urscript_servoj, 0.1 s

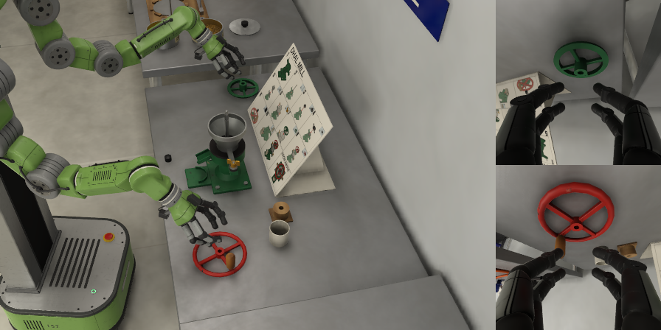R joints 14 -7 42 81 28 -84 -70, 639 -321 99, 69 -11 -71, 17 99 1, 43, tips 18 -30 146, 18 30 147, -18 29 146, -18 -29 147. L joints 34 6 40 62 57 -89 -107, 645 423 93, 70 -13 -71, 18 98 -1, 43, tips 18 29 147, 18 -30 147, -18 -29 147, -18 29 147. Torso joints 680. Base. Camera 761 -1245 1290, -3 70 -71, 100 5 1
servoj([0.2441, -0.1256, 0.7259, 1.4147, 0.4880, -1.4716, -1.2173]) # right
rq_move(168) # right
set_thumb([0.018, -0.030, 0.146]) # right
set_index([0.018, 0.030, 0.147]) # right
set_middle([-0.018, 0.029, 0.146]) # right
set_ring([-0.018, -0.029, 0.147]) # right
servoj([0.5865, 0.1103, 0.7066, 1.0742, 0.9962, -1.5574, -1.8605]) # left
rq_move(168) # left
set_thumb([0.018, 0.029, 0.147]) # left
set_index([0.018, -0.030, 0.147]) # left
set_middle([-0.018, -0.029, 0.147]) # left
set_ring([-0.018, 0.029, 0.147]) # left
set_torso([0.680])
set_base([0.000, 0.000, 0.0000])

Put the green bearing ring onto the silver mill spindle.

servoj([0.2487, -0.1329, 0.7198, 1.4226, 0.4833, -1.4536, -1.2385]) # right
rq_move(167) # right
set_index([0.018, 0.030, 0.146]) # right
servoj([0.5843, 0.1110, 0.7063, 1.0758, 0.9761, -1.5481, -1.8518]) # left
set_thumb([0.018, 0.030, 0.147]) # left
set_middle([-0.018, -0.030, 0.147]) # left
set_ring([-0.018, 0.030, 0.147]) # left
set_base([0.000, 0.000, -0.0004])
